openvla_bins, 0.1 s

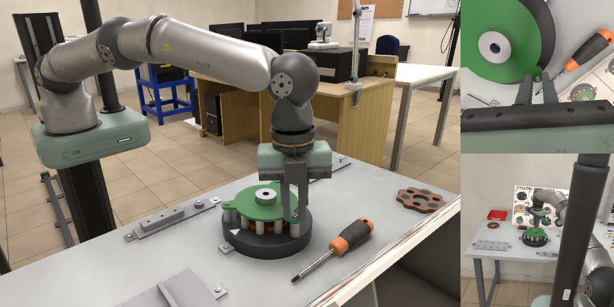R 110 100 528, 10 92 38, 99 -5 -14, 15. Base. Camera 389, -6 -91 -40

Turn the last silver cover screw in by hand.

128 128 128 128 127 128 0 128 128 128
